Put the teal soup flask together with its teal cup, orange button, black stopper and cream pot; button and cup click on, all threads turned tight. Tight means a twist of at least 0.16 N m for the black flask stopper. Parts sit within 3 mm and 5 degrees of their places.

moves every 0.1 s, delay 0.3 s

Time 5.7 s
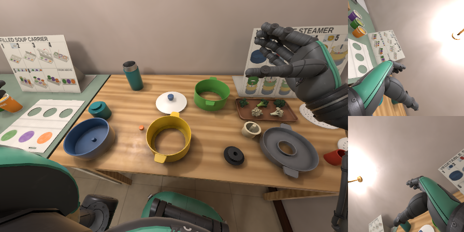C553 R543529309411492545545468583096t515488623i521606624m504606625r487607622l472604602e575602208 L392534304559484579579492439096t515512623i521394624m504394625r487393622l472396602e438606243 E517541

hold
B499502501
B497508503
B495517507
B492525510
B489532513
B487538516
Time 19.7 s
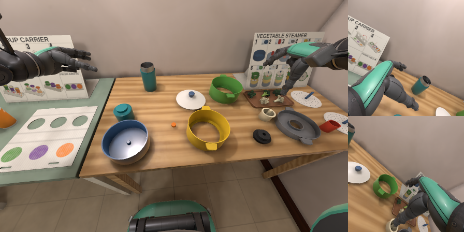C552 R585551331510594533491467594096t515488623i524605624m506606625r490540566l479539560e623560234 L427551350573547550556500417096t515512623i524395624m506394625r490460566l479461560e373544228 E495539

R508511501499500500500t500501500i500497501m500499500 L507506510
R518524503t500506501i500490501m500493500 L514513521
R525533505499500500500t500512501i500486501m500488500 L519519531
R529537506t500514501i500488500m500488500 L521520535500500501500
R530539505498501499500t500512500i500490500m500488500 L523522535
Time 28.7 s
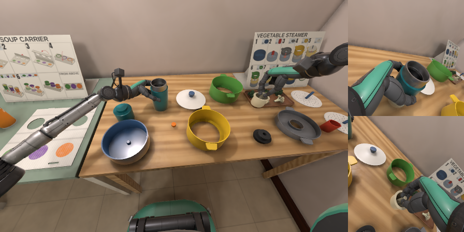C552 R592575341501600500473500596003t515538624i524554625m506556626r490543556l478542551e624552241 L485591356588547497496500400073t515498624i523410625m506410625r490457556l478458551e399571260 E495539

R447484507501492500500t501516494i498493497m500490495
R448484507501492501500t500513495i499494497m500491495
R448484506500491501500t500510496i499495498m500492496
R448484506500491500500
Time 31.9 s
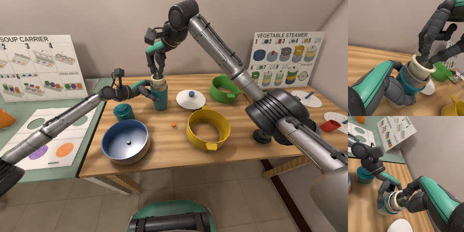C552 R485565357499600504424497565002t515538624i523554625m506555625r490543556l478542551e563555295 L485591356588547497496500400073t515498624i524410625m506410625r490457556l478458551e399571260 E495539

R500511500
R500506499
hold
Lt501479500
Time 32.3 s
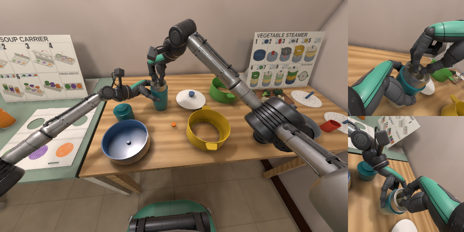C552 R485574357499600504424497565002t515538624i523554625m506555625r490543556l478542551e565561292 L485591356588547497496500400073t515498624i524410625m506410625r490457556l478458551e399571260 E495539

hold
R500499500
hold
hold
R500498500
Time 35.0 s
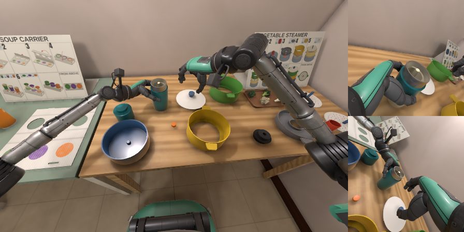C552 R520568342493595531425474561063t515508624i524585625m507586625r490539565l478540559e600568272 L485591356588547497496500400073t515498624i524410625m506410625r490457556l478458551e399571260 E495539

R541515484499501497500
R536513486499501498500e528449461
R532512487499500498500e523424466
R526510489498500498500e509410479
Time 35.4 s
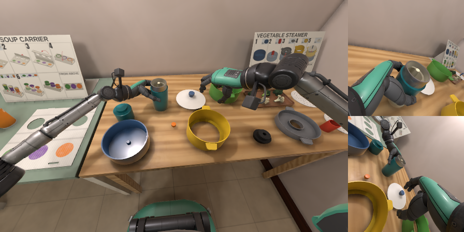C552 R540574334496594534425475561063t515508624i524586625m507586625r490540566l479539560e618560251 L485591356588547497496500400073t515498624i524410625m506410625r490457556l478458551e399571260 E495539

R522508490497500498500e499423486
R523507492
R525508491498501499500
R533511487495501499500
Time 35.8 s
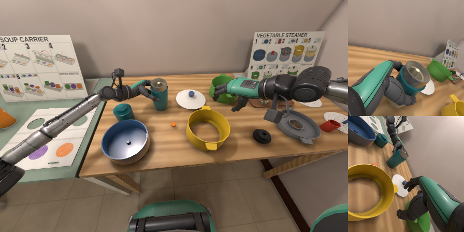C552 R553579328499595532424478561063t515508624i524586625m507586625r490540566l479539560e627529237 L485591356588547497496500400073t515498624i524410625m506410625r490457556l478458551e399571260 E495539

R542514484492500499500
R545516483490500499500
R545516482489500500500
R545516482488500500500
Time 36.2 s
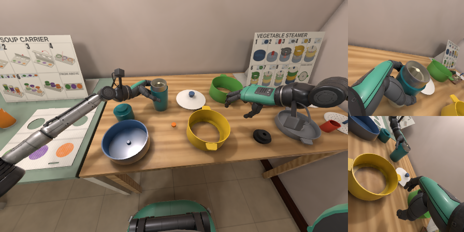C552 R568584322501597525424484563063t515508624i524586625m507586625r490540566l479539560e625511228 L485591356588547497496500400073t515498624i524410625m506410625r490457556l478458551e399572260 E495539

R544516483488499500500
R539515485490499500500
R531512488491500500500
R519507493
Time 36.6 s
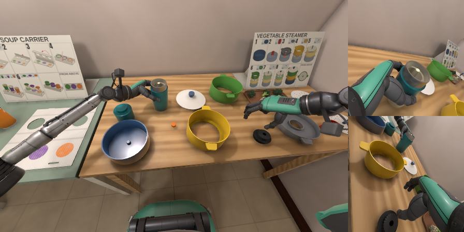C552 R588591314500600509424494565063t515508624i524586625m507586625r490540566l479539560e625513221 L485591356588547497496500400073t515498624i524410625m506410625r490457556l478458551e399572260 E495539

R507503497
R502500499499500499500
hold
hold
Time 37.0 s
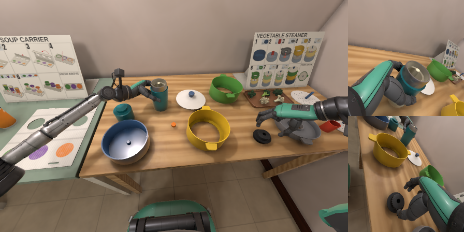C552 R597595311500600501424499565063t515508624i524586625m507586625r490540566l479539560e625514220 L485591356588547497496500400073t515498624i524410625m506410625r490457556l478458551e399571260 E495539

hold
hold
R498508499
R497515499500500501500t500503500i500497500m500497500
R498516499t500506500i500495500m500495500
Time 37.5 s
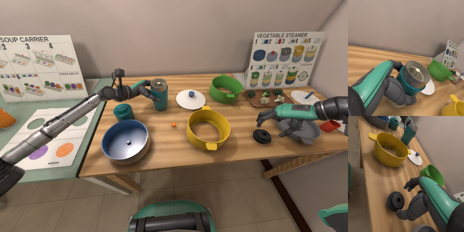C552 R597595311501600500424500566063t515508624i524586625m507586625r490540566l479539560e625514221 L485591356588547497496500400073t515498624i524410625m506410625r490457556l478458551e399571260 E495539

R500514500500500500500i500495500m500495500
R500511499t500505500i500495500m500495500
R500507499t500504500i500495500m500495500
R500503500t500504500i500495500m500495500
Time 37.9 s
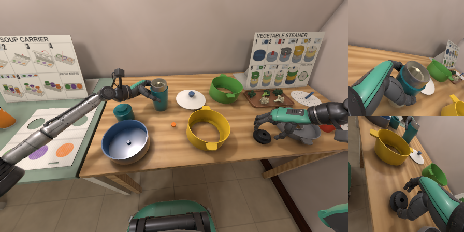C552 R596601310500600500424500565056t515512624i524582625m507583625r490540566l479539560e626516222 L485591356588547497496500400073t515498624i524410625m506410625r490457556l478458551e399571260 E495539

R500501500t500504500i500495500m500495500
Rt500504500i500495500m500495500
Rt500499500i500498500m500498500
Rt500506499i500498499m500497499r500500499l500500499
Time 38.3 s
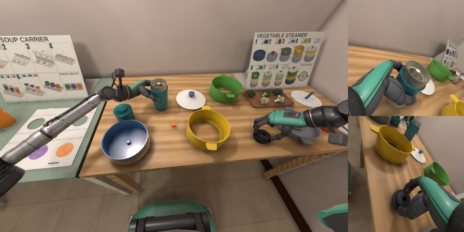C552 R596604310500600500424500565045t515516624i524576625m506577625r490540566l479539560e626517223 L485591356588547497496500400073t515498624i524410625m506410625r490457556l478458551e399571260 E495539

Rt501514498i499495499m500495498r500500497l500500497
Rt502520496i499492498m500492497l501500497
Ri499492499r500500497
Rt501519497i499490499m499490498r500500497l501501497
hold
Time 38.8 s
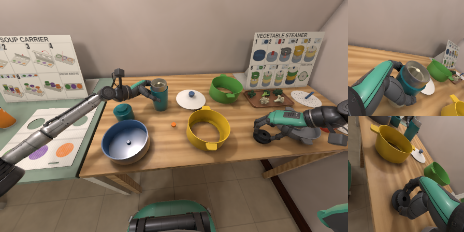C552 R596604310500600500424500565042t515518624i524575625m506574625r490540564l479539558e626517223 L485591356588547497496500400073t515498624i524410625m506410625r490457556l478458551e399571260 E495539

Rr500500497l500500498
Rt501519496r500500497l500500498
R498498500500499500500
R490489504500498500500
R481479508500496500500r500501498l500501498
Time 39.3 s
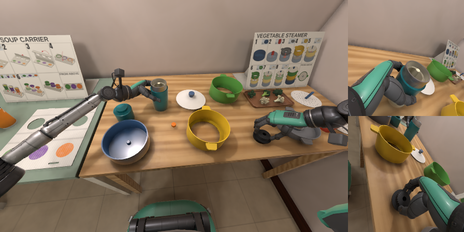C552 R596604310500600500424500565041t515518624i524574626m506574626r490540561l479540555e626517223 L485591356588547497496500400073t515498624i524410625m506410625r490457556l478458551e399571260 E495539

R469476512500494500500 Lt502479499i498512500
R460476516500492500500
R456477518500491500500r499501499l500501499
R456476519500491500500
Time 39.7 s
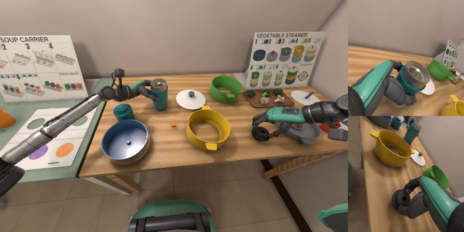C552 R591598313500600500422500562041t515519624i524574626m506574626r491540558l479540552e627518225 L485591356588547497496500400073t515498624i524410625m506410625r490457556l478458551e399571260 E495539

R456476518500491500500
R456476518500490500500r500502499l500501500
R456477518500490501500
R455477518501491501500
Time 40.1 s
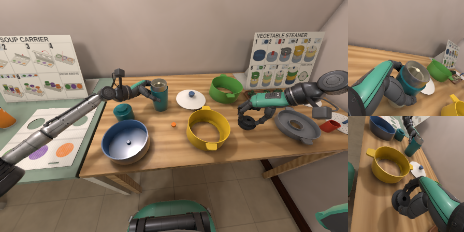C552 R574589320500600500415500552041t515519624i524574626m506574626r490541556l478541551e628528233 L485591356588547497496500400073t516498624i523410625m506410625r490457556l478458551e399572260 E495539

R454477518501491500500
R455477518500491500500 Lt500478500
R455478518500491500500
R455478518501491500500
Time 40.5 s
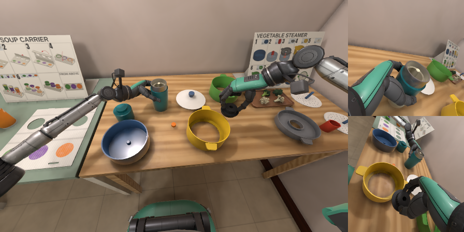C552 R555579327499600500408499540041t515519624i524574626m506574626r490543556l478542551e622549251 L485591356588547497496500400073t516498624i523410625m506410625r490457556l478458551e399571260 E495539

R454480518501491500500
R453483518501490500500
R453486518500490500500e458490535
R453489519500491500500e457488530
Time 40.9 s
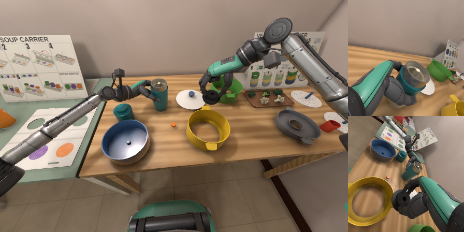C552 R536569336500600500404500527041t515519624i524574626m506574626r490543556l478542551e607555272 L485591356588547497496500400073t515498624i523410625m506410625r490457556l478458551e399571260 E495539

R452493520501491500500e455488526
R451497519501491500500
R451500519501491501500
R453500519501491501500
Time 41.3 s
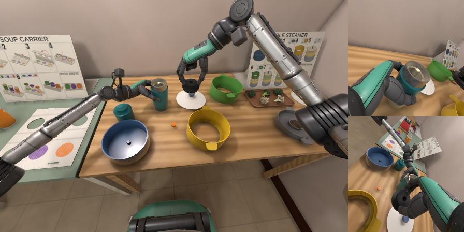C552 R515563344500600499401500513041t515519624i524574626m506574626r490543556l478542551e588552288 L485591356588547497496500400073t515498624i523410625m506410625r490457556l478458551e399571260 E495539

R459500517501493501500
R466500514501494501500 Lt499479500i500512501
R480500509
R492500504501499500500
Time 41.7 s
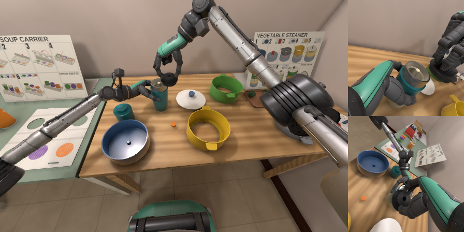C552 R494562352500600499400500499041t515519624i524574626m506574626r490543556l478542551e566546296 L485591356588547497496500400073t515498624i523410625m506410625r490457556l478458551e399571260 E495539

hold
hold
hold
R500499500
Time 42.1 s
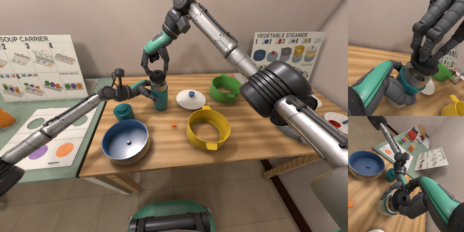C552 R484563357500600500400500493041t515519624i524574626m506574626r490543556l478542551e553540298 L485591356588547497496500400073t515498624i524410626m506410625r490457556l478458551e399571260 E495539

hold
R500499500
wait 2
R501504499t501528493i499486497m501487496 Lt500468497i499517499m500515498
R502509498t502533490i498483496m500484495 Lt501463495i499520499m500518497
R502511498t502535489i498481495m500482494 Lt501462495
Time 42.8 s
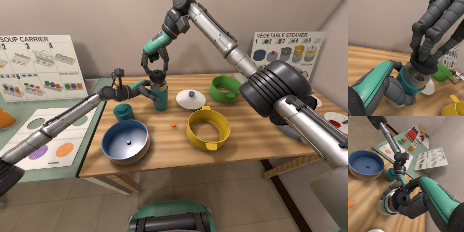C552 R484563357500600500400500493041t515519624i524574626m506574626r490543556l478542551e553541298 L485591356588547497496500400073t515498624i524410626m506410625r490457556l478458551e399571260 E495539

R501509499i498481495
R500505500t504535489
hold
hold
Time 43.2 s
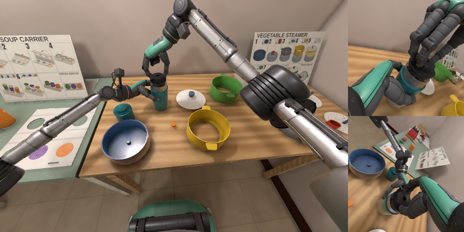C552 R484566356500600500400500493040t513519624i524573625m506574626r490543556l478542551e555543298 L485591356588547497496500400072t515497624i524410626m507410625r490457556l478458551e399571260 E495539

R500501500500516500500t505534489m499483494
R500501500500534500500t505531491i498484496m499484495e529513497
R501501500501546500500t505529492i498485497m499485496
R500501500501552500500t504527493i498486497m499486496
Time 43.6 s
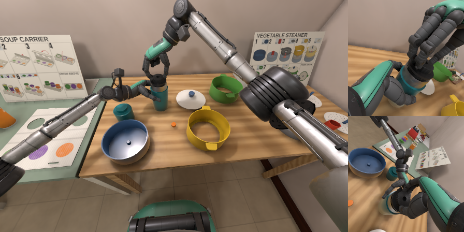C552 R484567357500600500400500496039t513519624i524573625m507574625r490543556l478542551e555544298 L485591356588547497496500400072t515497624i524410626m507410625r490457556l478458551e399571260 E495539

R500502499500554500500t504526493m500487496
R500502500500554500500i498486497
R500501500501555499500t504525494i498487497
R500501500501555499500m499488496
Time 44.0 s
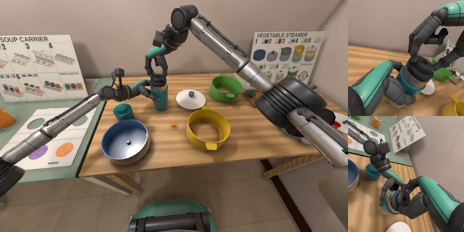C552 R484567357500600500421500561040t514519624i524573625m506573626r490543556l478542551e566548296 L485591356588547496496500400072t515497624i524410626m507410625r490457556l478458551e399571260 E495539

R500501500501554499500t503524494e467490505
R500500500500554499500e461482504
R501500500500555499500e457469503
R501500500500554498500t502518497i499491499m500491498e456461498
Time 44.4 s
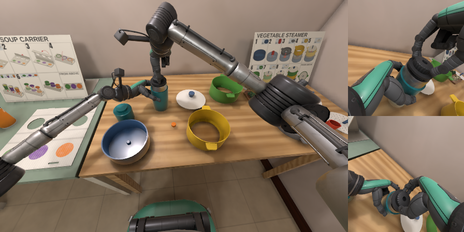C552 R484567357499600500490500599040t515518624i524573625m507573625r490543556l478542551e563547297 L485591356588547496496500400072t515497624i524410626m507410625r490457556l478458551e399571260 E495539

R502500499501549498500t501506499i500497499m500497499e455463494
R502499499501542499500t500499500i500501500m500501500e458471490
R502499500501525500500i500502500m500501500 Lt502463495
Rt500499500i500502500m500502500
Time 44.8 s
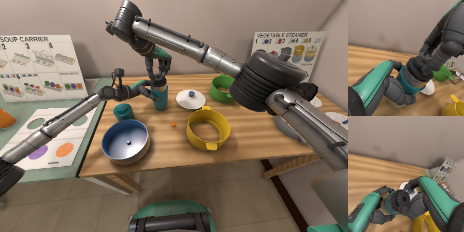C552 R485568357500600500570500571041t515518624i524573625m506573626r490543556l478542551e541532297 L485591356588547496496500400072t515497624i524410626m507410625r490457556l478458551e399571260 E495539

R501499500500501500500t500499500i500503500m500503500
Rt501496500i500506500m500506500r500499501l500499501
Rt501491500i500510500m500510500r500499502l500500503
R500500500500497500500i500508500r500498506l500499504
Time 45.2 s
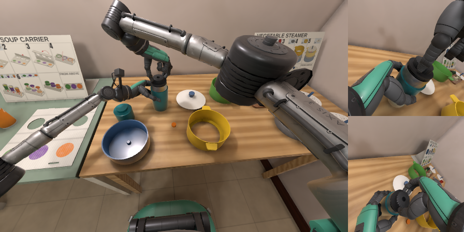C552 R485568357500600500584500554046t514515624i524576625m506576626r490543556l478542551e534528295 L484591356588547497496500400072t515497624i524410626m507410625r490457556l478458551e399571260 E495539

R500499501500483500500t500496500r500499504l501498506e520491505
R500499501499467500500t500501500r500497504
R501499499499455500500r500498503l500499502e550493508
R500500499499449500500t500501500r500499503l500500502
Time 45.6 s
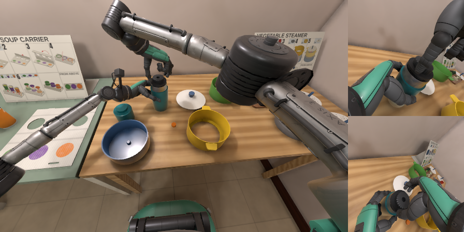C552 R485568357500600500582500558063t515507624i524585625m506585626r490541560l478541554e535528295 L485591356588547497496500400072t515497624i524410626m507410625r490457556l478458551e399571260 E495539

R500500499499446500500
R499499499499445501500r500500502
R499499499499446501500r500501502
R500499499499446501500l501499501
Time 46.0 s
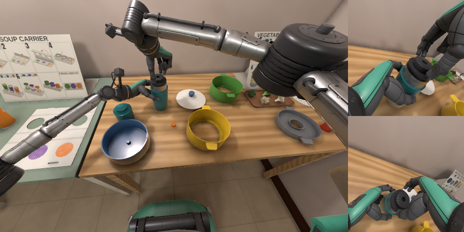C552 R485567357501600500526500596062t515508624i524585625m506585626r490539564l478540558e554525298 L485591356588547497496500400072t515497624i524410626m507410625r490457556l478458551e399571260 E495539

R499500500499447501500
R499500501499448501500t500502500i500498500m500498500
R499500500499448501500t500505500i500495500m500495500
R500500500499449501500i500495500m500495500
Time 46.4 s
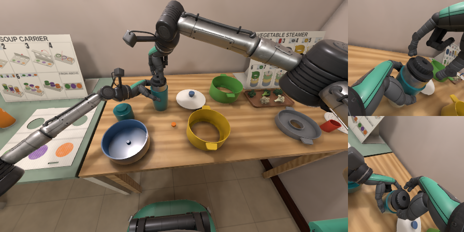C552 R484567356501600500448501585062t515508624i524585625m506585626r490540566l479539560e571530297 L485591356588547497496500400072t515497624i524410626m507410625r490457556l478458551e398571260 E495539

R499500500499452501500t500504500i500495500m500495500
R499500499499457501500t500504500i500495500m500495500
R499500499500472501500t500504500i500495500m500494500e475496502
R500500499500489501500t500504500i500495500m500494500
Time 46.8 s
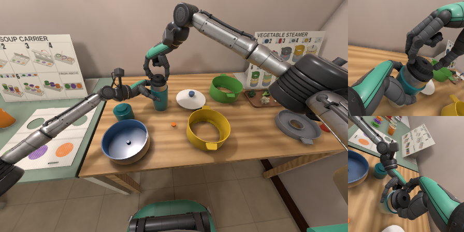C552 R484567356501600500403501526054t515512625i524581625m506581626r490540566l479539560e569536297 L485591356588547497496500400072t515497624i524410626m507410625r490457556l478458551e398571260 E495539

R501499500500498500500t500504500i500495500m500494500
Rt500499500i500495500m500499500
Rt500502500i500499500m500498499
Rt500511498i499496499m500495498r500500498l500500498
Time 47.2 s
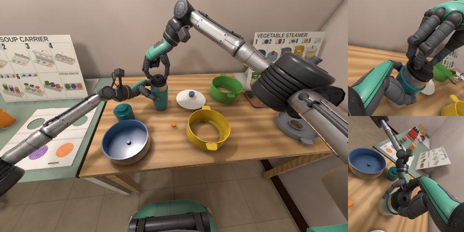C552 R484568356499600499400499492044t515516625i524575625m506575626r490540566l479539560e559536298 L485591356588547497496500400072t515497624i524410626m507410625r490457556l478458551e399571260 E495539

Rt501520496i499493498m500491497r500500497
Rt501523495i499490498m500489497l501500497
R501500500r500500497
Ri499489498m499488497r500500497l501501497
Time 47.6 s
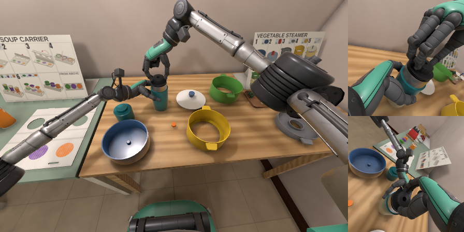C552 R484568356500600499400500492042t515517624i524573625m506573625r490540565l479539559e559536298 L485591356588547497496500400072t515497624i524410626m507410625r490457556l478458551e399571260 E495539

Rr500500497
Rr500500497l500500498
Rt502522496r500500497l500500498
R501500500500506500500
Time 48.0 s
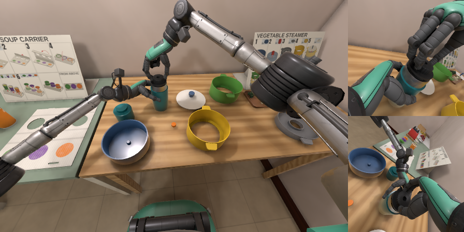C552 R484568356500600500400500492040t515518624i524573625m506573625r490540561l479540555e559536298 L485591356588547497496500400072t515497624i524410626m507410625r490457556l478458551e399571260 E495539

R501500500501522499500r500501498l500501498
R501501500501537499500
R501501500501546500500e533494495
R502501500500551500500r499501499l500501499
R501502500500552500500
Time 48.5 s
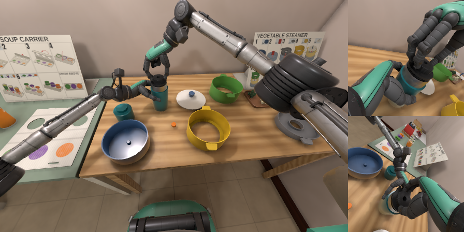C552 R484568357500600500400500507040t515518624i524573625m506573625r491540558l479540553e563537298 L485591356588547496496500400072t515497624i524410626m507410625r490457556l478458551e399571260 E495539

R501502500501552500500
R501501500501553499500i498489498r500501499l500501499
R501501501501554499500e473485504
R501501501501555499500
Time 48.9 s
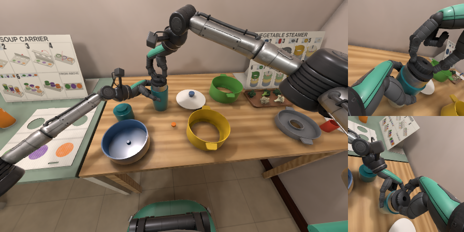C552 R484568357500600500437500577040t516518624i524573625m506573625r490541557l478541552e573531296 L485591356588547496496500400072t515497624i524410626m507410625r490457556l478458551e399571260 E495539

R501500500501555499500
R501500500501555499500e448494501
R501500500500554499500t500516497i499492499m500492498r500501500
R501500500500548499500t500505500i500498500m500498500r500501500e446497493
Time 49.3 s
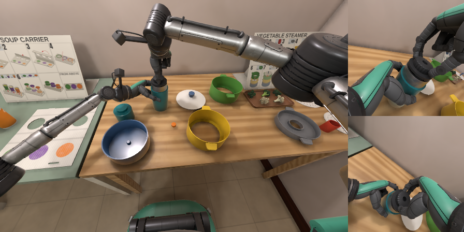C552 R485568357499600500512500599040t516518625i524573625m506573625r490542556l478542551e558527298 L485591356588547497496500400072t515497624i524410626m507410625r490457556l478458551e399572260 E495539

R501499499501539499500t500499500i500501500m500501500r500499500e454494490
R501499499501522499500i500502500m500501500r500499500
Rt501499500i500503500m500502500
R501500500500501500500t501499500i500503500m500503500
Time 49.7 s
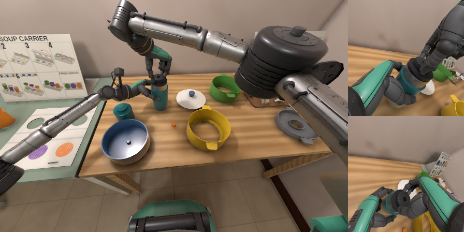C552 R485568357499600499572501570041t515517625i524573625m506573626r490543556l478542551e541525297 L485591356588547497496500400072t515497624i524410626m507410625r490457556l478458551e399571260 E495539

Rt501496500i500506500m500508500r500500502l500499501
Rt501492499i500509500m500511499l500498504
Rt500492499r500499506l501497504
Rt500497500r500499504l501499505
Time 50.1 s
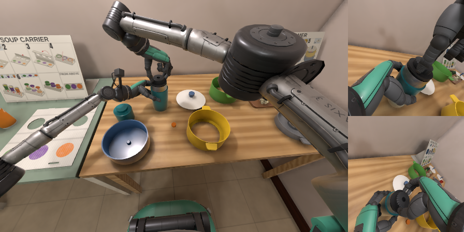C552 R485568357500600500584500554047t515513625i524576625m506575626r490542556l478542551e534525295 L484591356588547497496500400072t515497624i524410626m507410625r490457556l478458551e399571260 E495539

R499499499t499501500i500502500
Rr500500502l500500503
Rr500500502
Rt500501500l500500502
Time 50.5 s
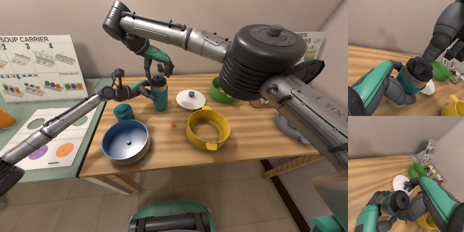C552 R485568357500600500584500554064t515506624i524584625m506586625r490541561l479539556e534525295 L485591356588547497496500400072t515497624i524410626m507410625r490457556l478458551e399571260 E495539

R500500500r500500502
Rr500500502 Lt503463495
R500500500500489500500r500500502
R500499500500473500500l501499501
R501499500499459500500e547494508
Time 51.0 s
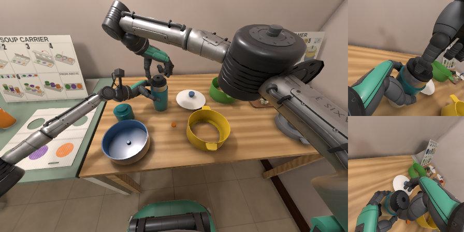C552 R485568357500600500584500554063t515508624i524585625m506586625r490541564l478540559e534525295 L485591356588547497496500400072t515497624i524410626m507410625r490457556l478458551e399571260 E495539

R500500499499451500500
R500499499499447500500
R500499499499446501500e550503499
R500499499499446501500
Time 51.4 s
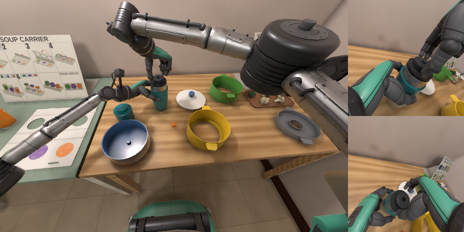C552 R485568357500600500552500586063t515508624i524585625m506586625r490540566l479539560e546524297 L485591356588547497496500400072t516497624i524410626m507410625r490457556l478458551e399571260 E495539

R499500499499446501500
R499501499499447501500
R500500500499449501500
R500500500499450501500t500506500i500495500m500495500e503514500
